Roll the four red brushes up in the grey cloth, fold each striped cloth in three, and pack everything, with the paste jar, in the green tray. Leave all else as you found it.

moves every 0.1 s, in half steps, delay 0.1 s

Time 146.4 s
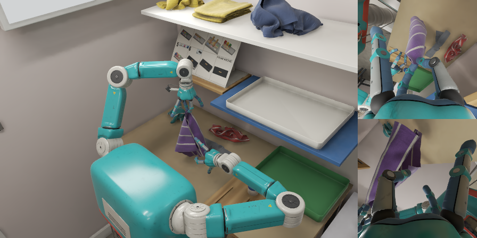C536 R509739509445543572422504438039t500474623i592500612m500526623r408500613e579715412 L496692537500600500452501588000t500506622i583500619m500493621r425500622e423645541

hold
hold
hold
hold
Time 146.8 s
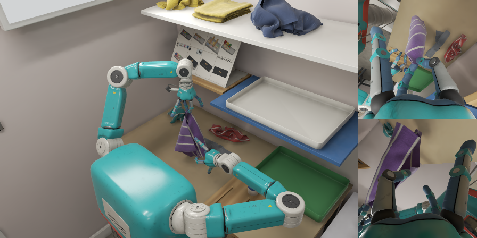C536 R509739509445543572422504438039t500474623i592500612m500526623r408500613e579715412 L496692537500600500452501588000t500506622i583500619m500493621r425500622e423645541

hold
hold
hold
hold
hold
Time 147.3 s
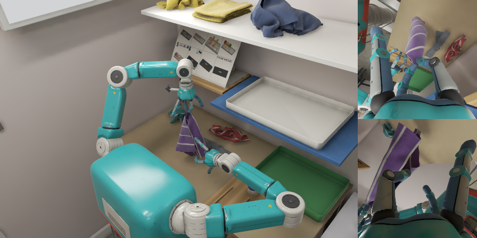C536 R509739509445543572422504438039t500474623i592500612m500526623r408500613e579715412 L496692537500600500452501588000t500506622i583500619m500493621r425500622e423645541

hold
hold
hold
hold
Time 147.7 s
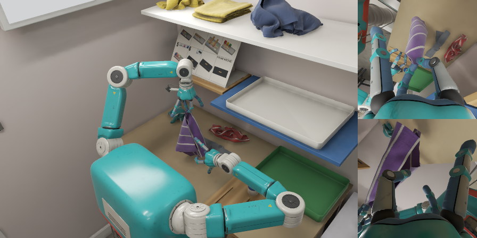C536 R509739509445543572422504438039t500474623i592500612m500526623r408500613e579715412 L496692537500600500452501588000t500506622i583500619m500493621r425500622e423645541

hold
hold
hold
hold
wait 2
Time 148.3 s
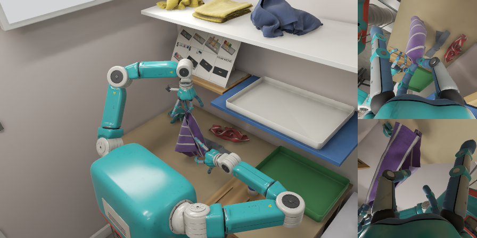C536 R509739509445543572422504438039t500474623i592500612m500526623r408500613e579715412 L496692537500600500452501588000t500506622i583500619m500493621r425500622e423645541

hold
hold
hold
hold
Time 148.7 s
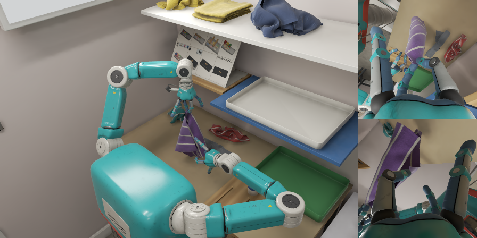C536 R509739509445543572422504438039t500474623i592500612m500526623r408500613e579715412 L496692537500600500452501588000t500506622i583500619m500493621r425500622e423645541

hold
hold
hold
hold
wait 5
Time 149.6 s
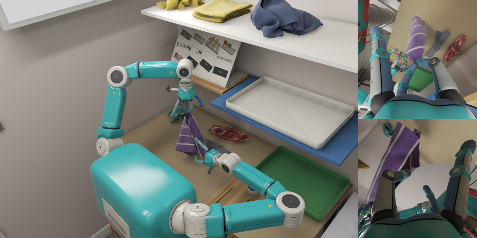C536 R509739509445543572422504438039t500474623i592500612m500526623r408500613e579715412 L496692537500600500452501588000t500506622i583500619m500493621r425500622e423645541

hold
hold
hold
hold
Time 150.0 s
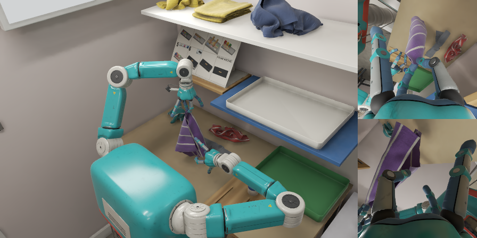C536 R509739509445543572422504438039t500474623i592500612m500526623r408500613e579715412 L496692537500600500452501588000t500506622i583500619m500493621r425500622e423645541

hold
hold
hold
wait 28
R499496504501496501500t500503500i504500496m500498500r495500496
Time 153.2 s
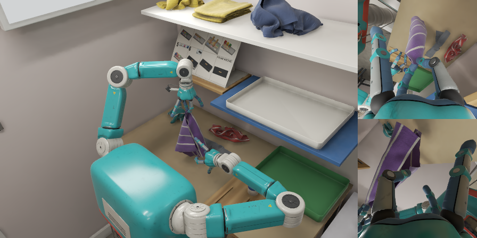C536 R509739509445543572422504438039t500474623i592500612m500526623r408500613e579715412 L496692537500600500452500588000t500506622i583500619m500493621r425500622e423645541

R498494510501492501500t500505498i503500497m500494498r496500496
R501494516500486503500t500502500i504500496m500498500r496500496
R501492518500482503500t500505498i503500497m500493498r498500498
R501492518500482503500t500499501i504500496m500501501r497500497
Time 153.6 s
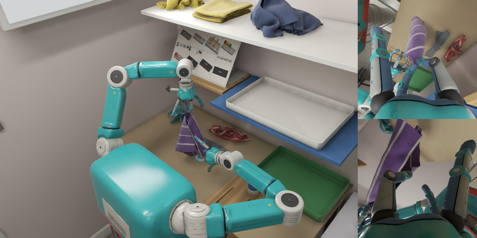C536 R509739513438542566428503431031t500478622i592500612m500522622r407500612e579718415 L496692537500600500452500588000t500506622i583500619m500493621r425500622e423645541

R500492520499482501500t500503499i503500497m500495498r497500498
R498492521499482501500t500498501m500503501r497500497
R497492520500482503500t500498501r497500497
R490498518500488503500
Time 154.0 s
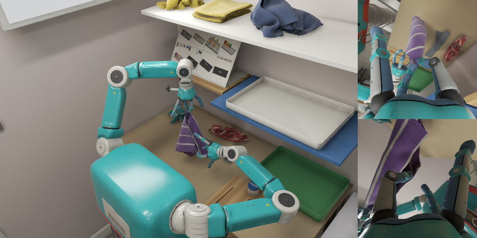C536 R508737517428541557438501421031t500478623i592500613m500522622r405500610e577725422 L496692537500600500452500588000t500506622i583500619m500493621r425500622e423645541

R483506517
R478508515
R478508515500500500500
R480508514
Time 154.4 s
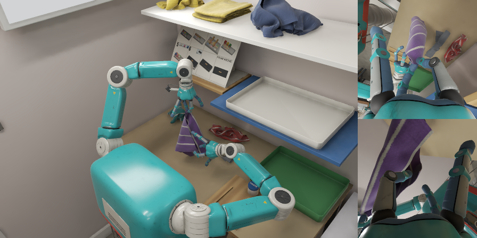C536 R504739521427541555440500420034t500476623i592500613m500524623r404500608e575726427 L496692537500600500452500588000t500506622i583500619m500493621r425500622e423645541

R483506511
R487504507
R491502505
hold
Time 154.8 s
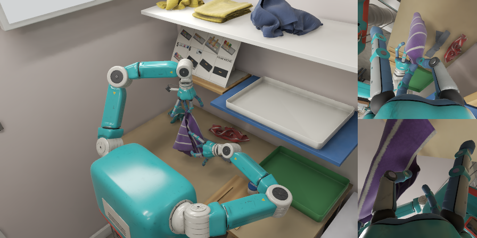C536 R502741523427541555440500420034t500476623i592500613m500524623r404500608e574727430 L496692537500600500452500588000t500506622i583500619m500493621r425500622e423645541

R497498500
hold
hold
hold
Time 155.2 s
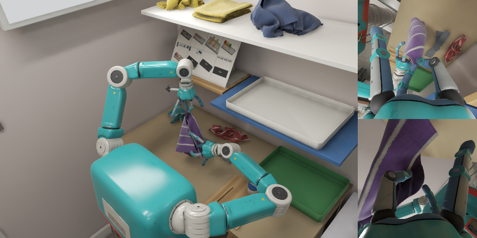C536 R502741523427541555440500420034t500476623i592500613m500524623r404500608e574727430 L496692537500600500452500588000t500506622i583500619m500493621r425500622e423645541

hold
hold
hold
hold
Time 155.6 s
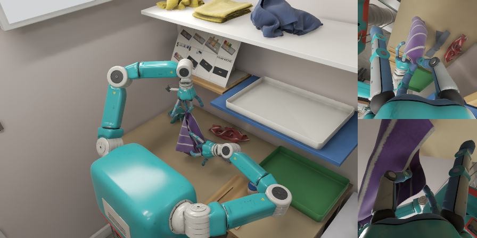C536 R502741523427541555440500420034t500476623i592500613m500524623r404500608e574727430 L496692537500600500452500588000t500506622i583500619m500493621r425500622e423645541

hold
hold
hold
hold
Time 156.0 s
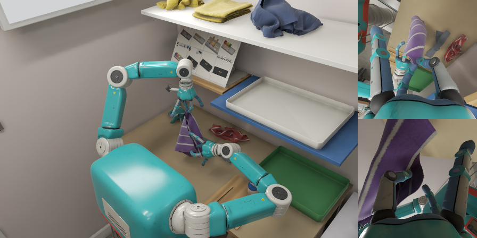C536 R502741523427541555440500420034t500476623i592500613m500524623r404500608e574727430 L496692537500600500452501588000t500506622i583500619m500493621r425500622e423645541

hold
hold
hold
hold
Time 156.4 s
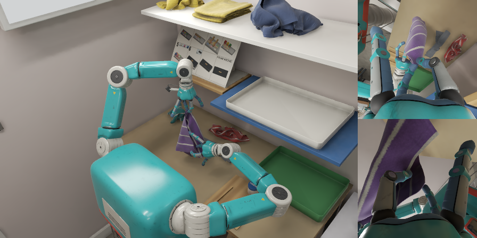C536 R502741523427541555440500420034t500476623i592500613m500524623r404500608e574727430 L496692537500600500452501588000t500506622i583500619m500493621r425500622e423645541

hold
Rt500504500i505500496m500497501
Rt500505500m500496501
Rt500505500m500496500
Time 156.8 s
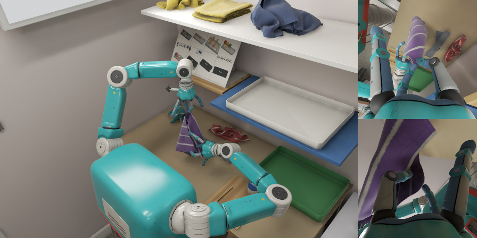C536 R502741523427541555440500420029t500479623i594500611m500522623r404500608e574727430 L496692537500600500452501588000t500506622i583500619m500493621r425500622e423645541

Rt500505500m500494500
Rt500505500m500494500
Rt500505500m500495500
Rt500505500m500494500
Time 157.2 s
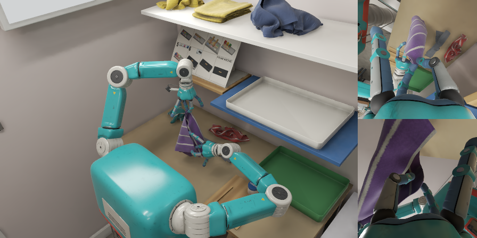C536 R502741523427541555440500420017t500485623i596500609m500516624r404500608e574727430 L496692537500600500452501588000t500506622i583500619m500493621r425500622e423645541

Rt500505500m500494500
Rt500505500m500494500
Rt500505500m500494499
Rt500505500m500494499
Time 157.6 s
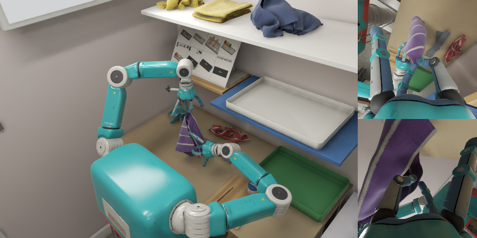C536 R502741523427541555440500420005t500491623i596500609m500510624r404500608e574727430 L496692537500600500452501588000t500506622i583500619m500493621r425500622e423645541

Rt500505500m500494500
Rt500505500m500495500
Rt500506499m500492501
Rt500508498m500491500
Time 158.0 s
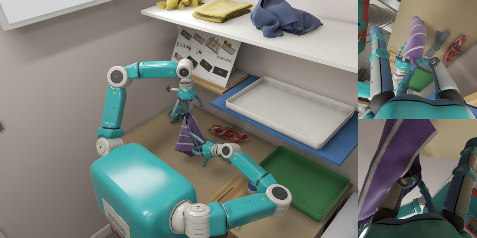C536 R502741523427541555440500420000t500494625i596500609m500507626r404500608e574727430 L496692537500600500452501588000t500506622i583500619m500493621r425500622e423645541

Rt500508496m500488495
Rt500515491i498500502m500477487r503500503
Rt500521486i495500504m500467479r505500504
Rt500522485i493500506m500465477r505500504
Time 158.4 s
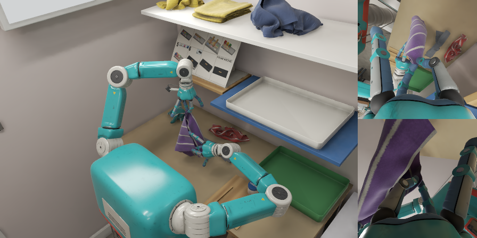C536 R502741523427541555440500420000t500495625i594500610m500507628r406500610e574727430 L496692537500600500452501588000t500506622i583500619m500493621r425500622e423645541

Rr505500504
Ri495500504r505500504
Ri495500504r505500504
Rr506500504
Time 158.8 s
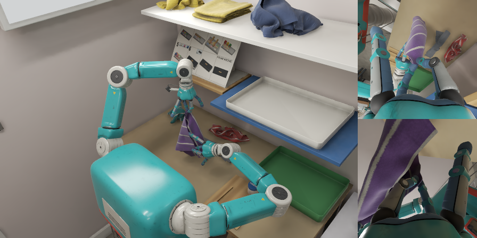C536 R502741523427541555440500420000t500495625i588500616m500507628r412500615e574727430 L496692537500600500452501588000t500506622i583500619m500493621r425500622e423645541

Ri497500502r506500504
Rr505500503
Rr505500503
Ri499500501
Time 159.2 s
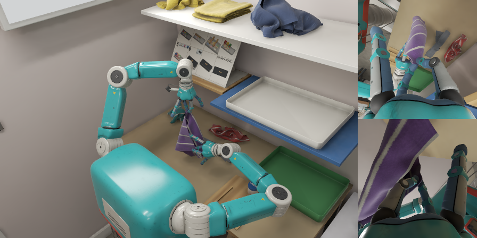C536 R502741523427541555440500420000t500495625i585500618m500507628r418500619e574727430 L496692537500600500452501588000t500506622i583500619m500493621r425500622e423645541

Rr503500502
Rr502500501
hold
Ri501500499
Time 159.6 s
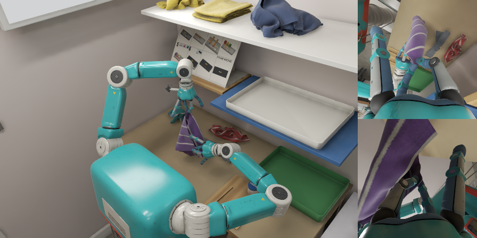C536 R502741523427541555440500420000t500495625i584500618m500507628r421500621e574727430 L496692537500600500452501588000t500506622i583500619m500493621r425500622e423645541

Ri501500499
Rr501500500
hold
Rr501500500
R500496497499500499500r502500501 L497498500500504500500
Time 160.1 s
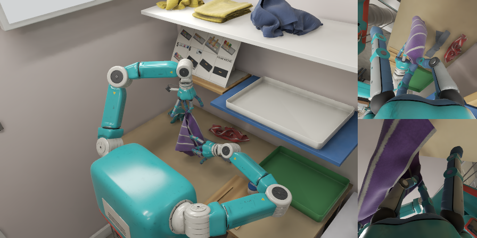C536 R502741523427541555440500420000t500495625i581500620m500507628r422500621e574727430 L496692537500600500452501588000t500506622i583500619m500493621r425500622e423645541

R503492497497500497500r502500501 L496498501500512500500
R506488494494502494500 L493500504500522500500
R509486492492502491500 L493502504500530500500
R509484492492502489500 L491502505501532499500
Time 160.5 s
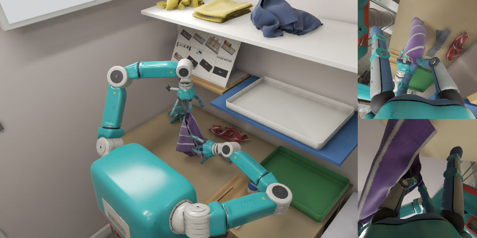C536 R503740522429545554439499421000t500495625i581500620m500507628r424500622e575722430 L495692538500600499463500593000t500506622i583500619m500493621r425500622e423646543

R509486492490502490500 L491502505501534499500
R509484492490502490500 L491500505500534500500
R509484492490502490500 L493502507500532500500
R507484493492500489500 L491502505500532500500
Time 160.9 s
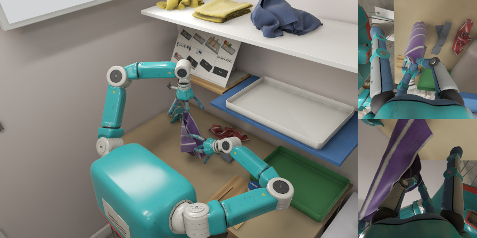C536 R505737521433554552438499422000t500495625i581500620m500507628r424500622e575714430 L494693539500600500488500599000t500506622i583500619m500493621r425500622e421648547

R507484493492500489500 L491502505500534500500
R509484492490502490500 L491500505499534499500
R509486492490502490500 L493500504499532499500
R509486492490502490500 L493502504500532500500
